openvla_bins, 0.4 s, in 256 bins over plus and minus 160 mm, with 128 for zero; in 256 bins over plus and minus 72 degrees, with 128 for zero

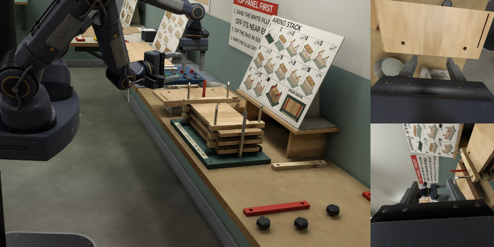R -29 -187 1456, 71 -21 67, -5 94 35, 64. L 30 -226 1828, -3 96 26, -92 8 -40, 66. Base. Camera 606, 8 -93 -36

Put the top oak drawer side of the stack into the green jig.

99 161 182 130 98 115 148 147 178 124 137 128 131 153 128 128 128
